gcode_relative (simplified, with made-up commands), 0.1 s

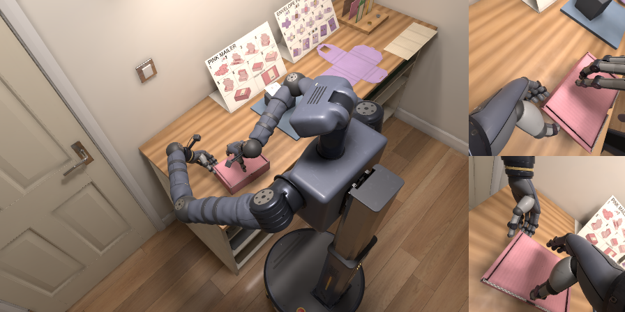R 452 48 937, 2 0 -100, 99 -11 2, 96, tips 15 -9 124, 21 102 125, 4 103 125, -13 103 121, -28 103 103. L 526 121 892, -71 -21 -67, -64 59 49, 59, tips 15 -10 124, 21 -84 125, 4 -84 126, -13 -85 121, -27 -88 109. Base. Camera -248 535 2184, 48 -33 -82, -68 -73 -11

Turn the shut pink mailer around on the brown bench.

T1 G91 G1 X-4.4 Y-3.0 Z0.9 A0.1 B-1.8 C0.8 S84.0
T1 M100 (index) -0.1 -1.7 -0.6
T1 M100 (middle) 0.0 -1.3 0.0
T1 M100 (ring) 0.0 -1.3 0.0
T1 M100 (little) -1.0 4.3 -1.6
T2 G91 G1 X2.4 Y-2.5 Z-0.1 A-0.1 B-0.8 C-4.0 S71.8
